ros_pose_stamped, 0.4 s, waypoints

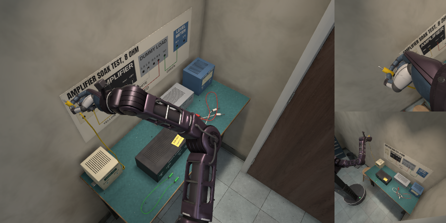R 452 -426 734, 83 50 -26, 43 -86 -27, 1, tips 15 29 90, 16 47 91, 5 37 53, -9 36 47, -18 35 43. Base. Camera 102 -61 1234, 12 -61 -78, -99 -17 -2
pose: {position: {x: 0.4524, y: -0.4262, z: 0.7342}, orientation: {x: -0.787, y: -0.103, z: -0.558, w: 0.242}}
gripper: {position: 0.0005}
thumb: {thumb_x: 0.0149, thumb_y: 0.0291, thumb_z: 0.0898}
index: {index_x: 0.0155, index_y: 0.0471, index_z: 0.0909}
middle: {middle_x: 0.0054, middle_y: 0.0374, middle_z: 0.0530}
ring: {ring_x: -0.0088, ring_y: 0.0358, ring_z: 0.0470}
little: {little_x: -0.0183, little_y: 0.0348, little_z: 0.0426}
base: {forward: 0.0000, left: 0.0000, turn_left: 0.000}

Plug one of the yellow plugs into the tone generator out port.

pose: {position: {x: 0.4238, y: -0.4345, z: 0.5876}, orientation: {x: -0.816, y: -0.005, z: -0.528, w: 0.235}}
gripper: {position: 0.0000}
thumb: {thumb_x: 0.0166, thumb_y: 0.0433, thumb_z: 0.0826}
index: {index_x: 0.0192, index_y: 0.0323, index_z: 0.0806}
middle: {middle_x: 0.0055, middle_y: 0.0375, middle_z: 0.0531}
ring: {ring_x: -0.0090, ring_y: 0.0361, ring_z: 0.0469}
little: {little_x: -0.0180, little_y: 0.0349, little_z: 0.0426}
base: {forward: -0.0001, left: 0.0003, turn_left: 0.000}
